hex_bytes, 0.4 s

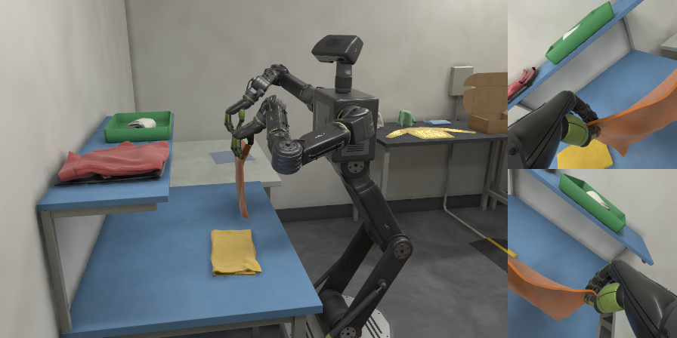R -88 439 1840, -6 99 -9, -98 -8 -19, 1, tips 15 38 125, 21 55 126, 4 54 125, -12 49 122, -27 51 109. L -53 472 1600, -10 99 6, 99 9 9, 1, tips 15 -36 124, 21 -52 126, 4 -53 125, -13 -47 122, -27 -49 109. Base. Camera 1574, 0 31 95, 100 1 0

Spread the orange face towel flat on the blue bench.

800800800800800800FFF800800800800800800800800800800800800800800800800800800800800800FFF800800800800800800800800800800800800800800800800800800
